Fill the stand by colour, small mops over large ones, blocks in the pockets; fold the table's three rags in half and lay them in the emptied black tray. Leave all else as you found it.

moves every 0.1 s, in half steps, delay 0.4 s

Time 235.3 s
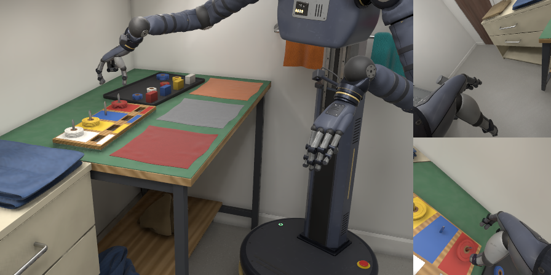C522 R417620676500600499403500524069t515504625i524589626m506589625r490540566l478540560e499570728 L573621516500600500570500572096t515512623i521394624m504394625r487393622l472396602e657603567

R525504597500524500500
R527502596500524500500e550506523
R527502596502524499500e548502522
R527502596502524499500e546504516
R525504597502524499500e543504513
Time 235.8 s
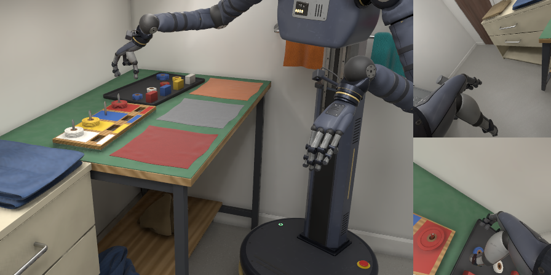C522 R424620702500600500411500546069t515504625i524589626m506589625r490540566l478540560e513571737 L573621516500600500570500572096t515512623i521394624m504394625r487393622l472396602e657603567

R525504597502524499500e539502512
R527502596502524499500e536502509
R527502596500524500500e531500508
R525504597500524500500e527498507
R525502597502524499500e523498506
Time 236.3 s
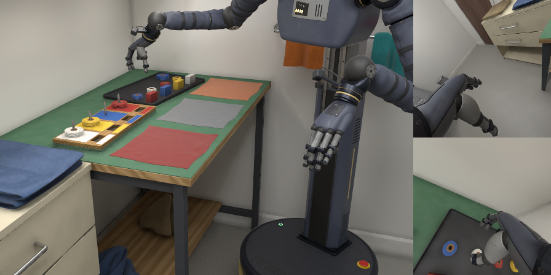C522 R432621728500600500424500565069t515504625i524589626m506589625r490540566l478540560e527573742 L573621516500600500570500572096t515512623i521394624m504394625r487393622l472396602e657603567

R527502596502524499500e518498505
R527502596502524499500e514496506
R527502594500524500500e508494506
R525504589500526500500e503496503
R523506581502526501500e496496501
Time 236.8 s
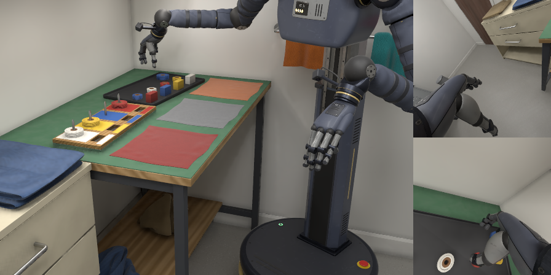C522 R439621755501600500440501580069t515504625i524589626m506589625r490540566l478540560e535573744 L573621516500600500570500572096t515512623i521394624m504394625r487393622l472396602e657603567

R517510566502520501500
R512518551502512499500
R510536535502506499500
R507552523
R503558512
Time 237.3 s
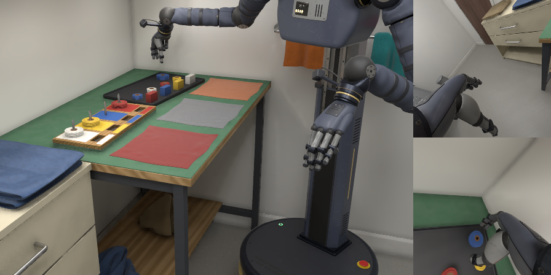C522 R447623780500600500461501592069t515504625i524589626m506589625r490540566l478540560e537572745 L573621516500600500570500572096t515512623i521394624m504394625r487393622l472396602e657603567

R501556502500500500500
R500548500
R500538500
R502530499
R502526499
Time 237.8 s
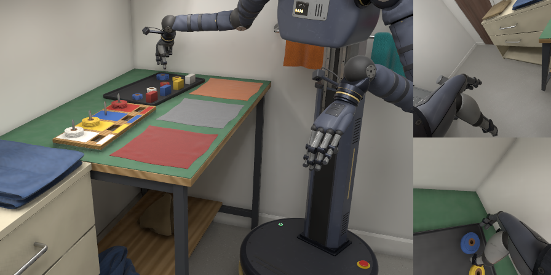C522 R449633789501600500466500594069t515504625i524589626m506589625r490540566l478540560e535574743 L573621516500600500570500572096t515512623i521394624m504394625r487393622l472396602e657603567

R500516500
hold
hold
Rt500504500i500497500m500496500
Ri500496500m500495500
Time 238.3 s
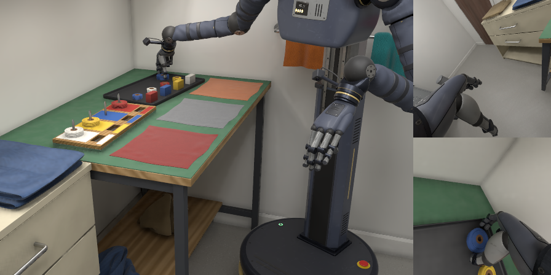C522 R449644789501600500466500594069t515504625i524589626m506589625r490540566l478540560e533578741 L573621516500600500570500572096t515512623i521394624m504394625r487393622l472396602e657603567

Rt500504500i500496500m500495500
Rt500504500i500496500m500495500
Rt500504500i500496500m500495500
Rt500504500i500496500m500495500
Rt500504500i500495500m500495500
Rt500499500i500495500m500499500
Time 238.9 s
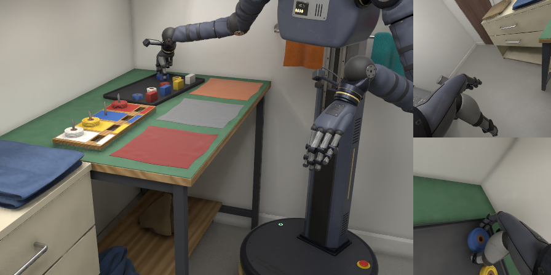C522 R449644789501600500466500594062t515508625i524585626m506584625r490540566l478540560e532578740 L573621516500600500570500572096t515512623i521394624m504394625r487393622l472396602e657603567

Ri500495500
Rt500504499i500499499m500497499
Rt500515498i500496499m500493498r500500498l501500498
Rt501523497i499493499m500490498r500500497
Rt501523497i499490499m500489498l501500497
Rt501523497i499488499m500487497r500500497
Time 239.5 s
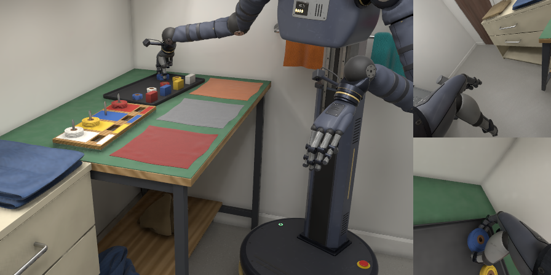C522 R449644789501600500466500594054t515510625i524578626m506579626r490540566l478540560e532578740 L573621516500600500570500572096t515512623i521394624m504394625r487393622l472396602e657603567

Rr500500497l500500498
Rr500500497l500500498
Rr500500497l500500498
R500496500
R500484500r500501497l500501498
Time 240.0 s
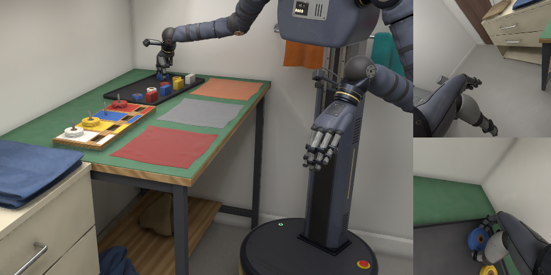C522 R449644789501600500466500594050t516513624i524578625m506578625r490540563l479540557e532578740 L573621516500600500570500572096t515512623i521394624m504394625r487393622l472396602e657603567

R500466500
R500444500e514478519
R501428498r499501498l500501498e515472523
R496414487e512472520
R492412473e509474516
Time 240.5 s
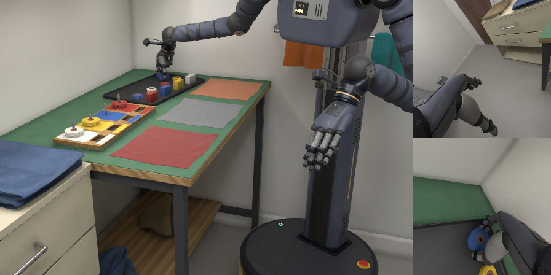C522 R449642789501600500466500594050t515513624i524577626m506578625r491541558l479540553e533577741 L573621516500600500570500572096t515512623i521394624m504394625r487393622l472396602e657603567

R488432456500492500500t502523496r500502499
R483458440500482500500
R481478426500476500500
R478492415498474499500
R476498407498474499500e495502497
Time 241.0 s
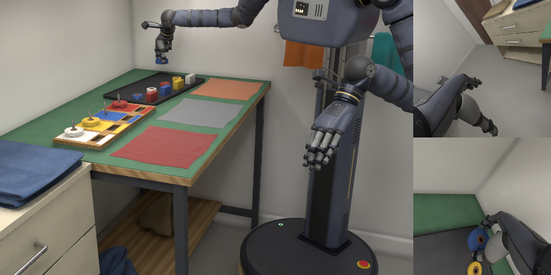C522 R448621785500600500466500594050t515513624i524577626m506578625r490542556l478542551e537571746 L573621516500600500570500572096t515512623i521394624m504394625r487393622l472396602e657603567

R474500401500474500500e491500498
R476500401500474500500e487502497
R476498401498474501500e482502495
R474498401498474501500e476500494
R474500401498474501500
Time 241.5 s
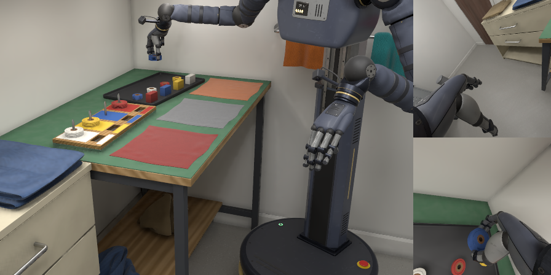C522 R443617765500600500447500585050t516513624i524577626m506578625r490543555l478542551e537571746 L573621516500600500570500572096t515512623i521394624m504394625r487393622l472396602e657603567

R476500401499474498500
R476498401499474498500
R474498401498474501500e458492491
R475498403498474501500e456488490
R477498403500474500500e453490486
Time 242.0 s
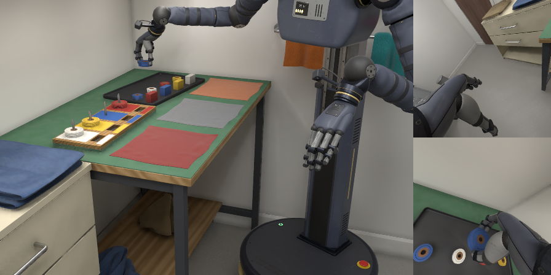C522 R436617738500600500428500570050t516513624i524577626m506578625r490543555l478542551e531572745 L573621516500600500570500572096t515512623i521394624m504394625r487393622l472396602e657603567

R476498401500474500500e447488482
R474500401498474501500e445486480
R474498401498476501500e444482478
R477500403498476501500
R474498401498474501500
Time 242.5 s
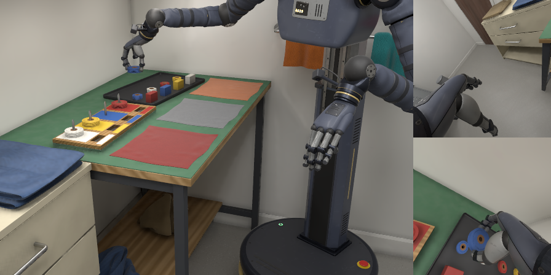C522 R429617711501600501413500550050t516513624i524577626m506578625r490543555l478542551e519570741 L573621516500600500570500572096t515512623i521394624m504394625r487393622l472396602e657603567

R476500401498474501500
R476498401500474500500
R475498403500474500500
R475498403498474501500
R479502410498474499500
